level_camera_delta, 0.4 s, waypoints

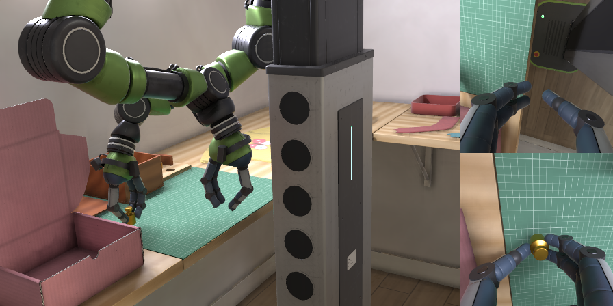R -259 508 1252, 4 100 8, 48 -9 87, 15, tips 0 -15 145, 12 19 146, -12 16 146. L -35 453 1162, -15 99 9, 86 17 -49, 16, tips 0 17 146, 12 -16 147, -12 -16 147. Base. Camera 551, -2 29 96, 100 6 0

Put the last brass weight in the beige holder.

R524464564500506500485t500522489i500480492m500483493 L500500500500500500501t500500500i500500500m500500500 B500500500
